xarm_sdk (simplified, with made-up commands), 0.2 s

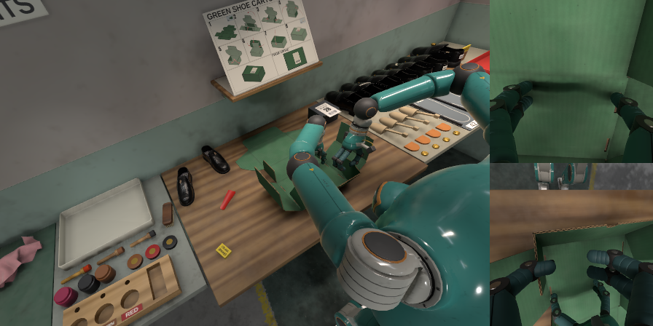R 396 -103 116, -10 28 -95, 2 96 28, 38, tips 0 -28 129, 12 27 131, -12 27 131. L 541 -69 17, 0 2 -100, 1 -100 -2, 110, tips 0 64 145, 12 -62 147, -12 -63 147. Base. Camera -28 460 824, 67 -26 -70, -48 -87 -14
right.set_servo_cartesian([396.2, -103.3, 115.6, 163.7, -5.7, -179.4])
right.set_gripper_position(253)
right.move_thumb(0.0, -27.8, 129.1)
right.move_index(11.5, 26.9, 130.7)
right.move_middle(-11.5, 26.8, 130.8)
left.set_servo_cartesian([540.9, -68.6, 17.3, -178.9, -0.1, 0.6])
left.set_gripper_position(739)
left.move_thumb(0.0, 64.4, 145.4)
left.move_index(11.5, -61.6, 146.8)
left.move_middle(-11.5, -63.0, 146.7)
base.move(0.0, 0.0, 0.0)

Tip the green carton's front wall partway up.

right.set_servo_cartesian([421.2, -102.3, 114.7, 163.5, -5.5, -179.1])
right.set_gripper_position(256)
right.move_thumb(0.0, -28.2, 129.3)
right.move_index(11.5, 26.7, 130.7)
right.move_middle(-11.5, 26.9, 130.7)
left.set_servo_cartesian([541.2, -65.5, 5.8, -180.1, 0.7, 0.7])
left.set_gripper_position(785)
left.move_thumb(0.0, 68.2, 144.2)
left.move_index(11.5, -68.5, 146.8)
left.move_middle(-11.5, -63.0, 147.0)
base.move(-0.1, -0.1, 0.0)
